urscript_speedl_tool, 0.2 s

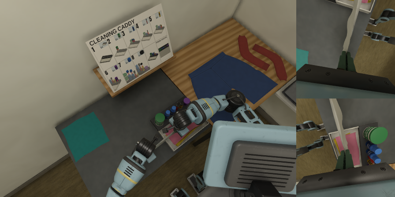R 168 1022 245, 1 100 0, -60 0 80, 3. L -8 1019 111, 0 100 -1, 60 -1 -80, 2. Base. Camera 1210, 0 92 40, 100 0 0

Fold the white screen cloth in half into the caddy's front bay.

speedl(in_tool([0.000, 0.000, 0.000, 0.00, 0.00, 0.00]), a=5) # right
rq_move(242) # right
speedl(in_tool([0.000, 0.000, 0.000, 0.00, 0.00, 0.00]), a=5) # left
rq_move(254) # left
set_base([0.000, 0.000, 0.00])
